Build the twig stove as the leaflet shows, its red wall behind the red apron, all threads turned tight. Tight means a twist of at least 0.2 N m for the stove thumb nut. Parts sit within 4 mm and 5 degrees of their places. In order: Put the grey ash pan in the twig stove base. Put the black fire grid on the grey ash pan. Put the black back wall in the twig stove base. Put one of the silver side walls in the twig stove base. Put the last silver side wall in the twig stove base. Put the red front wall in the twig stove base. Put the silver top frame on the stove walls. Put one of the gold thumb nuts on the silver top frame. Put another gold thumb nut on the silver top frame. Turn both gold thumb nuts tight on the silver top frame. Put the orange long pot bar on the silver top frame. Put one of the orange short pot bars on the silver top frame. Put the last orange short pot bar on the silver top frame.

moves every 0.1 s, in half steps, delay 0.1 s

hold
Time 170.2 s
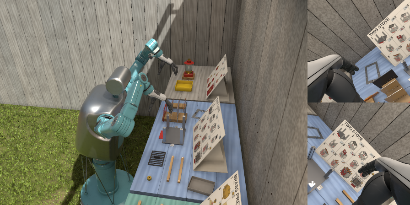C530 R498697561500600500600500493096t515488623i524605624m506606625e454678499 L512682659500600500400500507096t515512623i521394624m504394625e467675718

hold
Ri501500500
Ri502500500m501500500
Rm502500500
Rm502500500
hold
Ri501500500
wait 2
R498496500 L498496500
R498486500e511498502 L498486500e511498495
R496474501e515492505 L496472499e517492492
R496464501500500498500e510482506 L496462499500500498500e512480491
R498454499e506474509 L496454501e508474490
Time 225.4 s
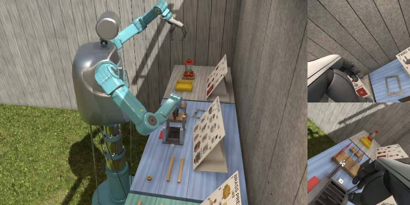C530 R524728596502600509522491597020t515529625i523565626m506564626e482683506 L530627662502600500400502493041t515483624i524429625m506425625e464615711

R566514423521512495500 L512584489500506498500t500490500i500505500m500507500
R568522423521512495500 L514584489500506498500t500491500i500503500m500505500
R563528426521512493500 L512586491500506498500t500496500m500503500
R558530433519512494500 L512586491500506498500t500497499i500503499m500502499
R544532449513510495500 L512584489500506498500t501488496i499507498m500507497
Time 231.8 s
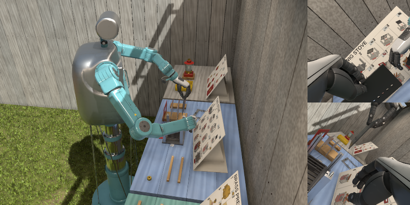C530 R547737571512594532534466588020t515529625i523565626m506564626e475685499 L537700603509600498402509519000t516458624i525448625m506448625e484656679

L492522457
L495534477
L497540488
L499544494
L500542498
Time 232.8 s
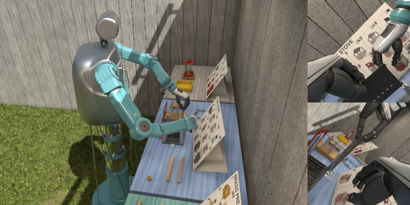C530 R547737571512594532534465588020t515529625i523565626m506564626e475685499 L535715597509600498402509519000t516458624i525448625m506448625e482665672

hold
L500500502501500496500
L499504502503500493500e500498502
L497506503503500493500
L498504500m498520486
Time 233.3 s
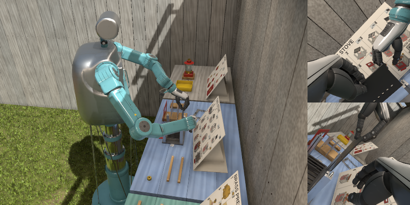C530 R547737571512594532534465588020t515529625i523565626m506564626e475685499 L535716597512599499403512519000t516458624i525448625m506448625e482665672

L500508500
L500508498
L500510500
L500510500
L500512500
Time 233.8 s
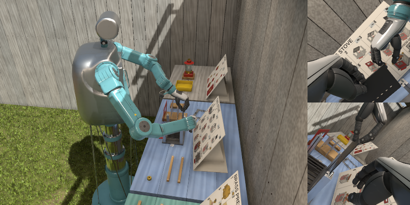C530 R547737571512594532534465588020t515529625i523565626m506564626e475685499 L535718597513599500403513519000t516458624i525448625m506448624e481666672

L500512500
L499510502
L500496500
L500494502
Lm498519488
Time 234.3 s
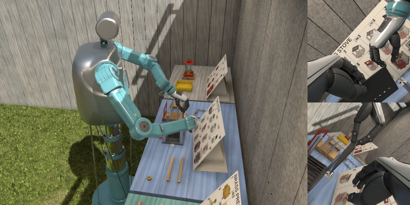C530 R547737571512594532534465588020t515529625i523565626m506564626e475685499 L535719597513599500403513519000t516458624i525448625m506448624e481667672

hold
hold
hold
L500488500
L500478500
L500472500
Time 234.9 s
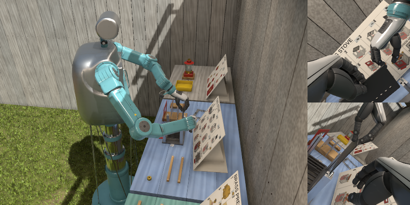C530 R547737571512594532534465588020t515529625i523565626m506564626e475685499 L535717597513599500403513519000t516458624i525448625m506448625e482666672

L500474500
L500482500
hold
L500496500
hold
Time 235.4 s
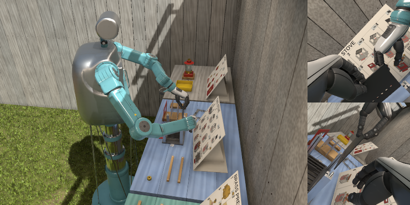C530 R547737571512594532534465588020t515529625i523565626m506564626e475685499 L535713597513599500403513519000t516458624i525448625m506448625e482664673

Li494520489
hold
L500502500498500500500
L500504500496500501500
L500508500495500503500
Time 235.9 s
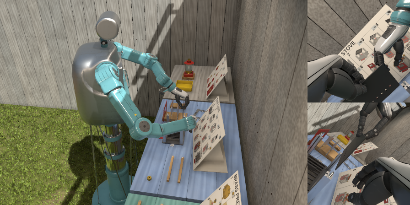C530 R547737571512594532534465588020t515529625i523565626m506564626e475685499 L535714597512599498403512519000t515458624i522447625m506448624e482665673

L502508500495502503500
L500508500496502501500
L500506500
L500506500498500500500
L500506500
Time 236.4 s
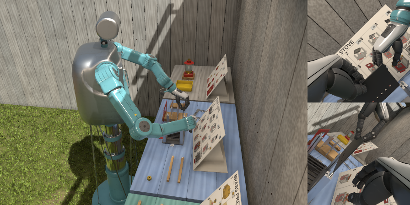C530 R547737571512594532534465588020t515529625i523565626m506564626e475685499 L535716597511599495403512520000t515458624i522447625m506448624e481666674

L498508500
L500508500
L500512500
L500498500
hold
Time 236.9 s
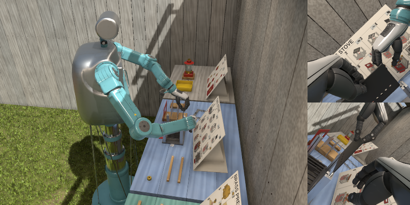C530 R546737571512594532534465588020t515529625i523565626m506564626e475685499 L535717597511599494403512520000t515458624i522447625m506448624e481667674

hold
hold
hold
hold
L500492500
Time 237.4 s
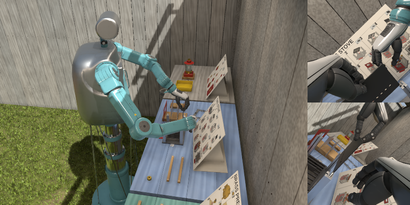C530 R547737571512594532534465588020t515529625i523565626m506564626e475685499 L535717597511599495403512520000t515458624i522447625m506448624e481667674

L498488500
L500490500
hold
hold
hold
L498498500500504500500
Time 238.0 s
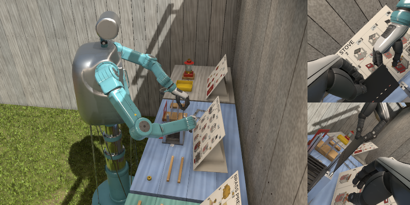C530 R547737571512594532534466588020t515529625i523565626m506564626e475685499 L535715597511599495403512520000t515458624i522447625m506448624e481666674

L498500500498508500500
L500502500498510500500
L500504500
L500506500
L500510500
